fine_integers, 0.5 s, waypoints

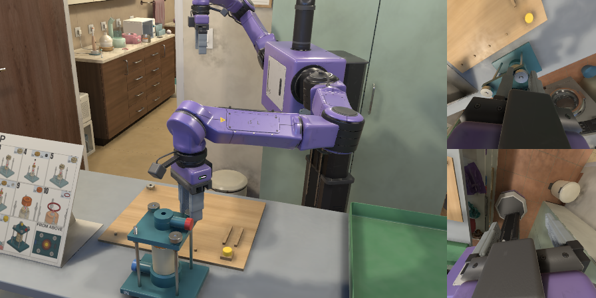R 360 -225 399, 0 0 -100, 0 -100 0, 94. L 477 541 180, 0 0 -100, -41 91 0, 33. Base. Camera 552 1303 676, -17 -90 -41, -98 18 3
35969,-22459,39895,-31415,3,-1,9400,47683,54101,17973,6625,-30702,-22,3306,0,0,0

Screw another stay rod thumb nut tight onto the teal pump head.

35991,-22470,39884,-31415,10,0,9400,47737,54125,17983,23407,-20962,-7,3306,3,0,-2
